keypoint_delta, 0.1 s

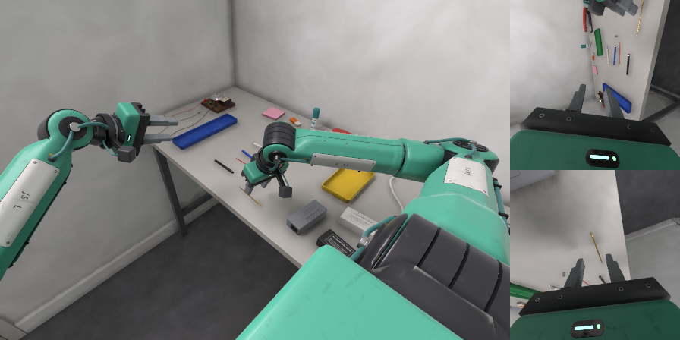R 4 519 519, -24 93 28, -83 -4 -56, 42. L -208 335 530, 62 40 67, -47 88 -9, 36. Camera 573, 0 66 75, 100 0 0

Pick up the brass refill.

R497509501503500502507505496 L504500503499499500500499498
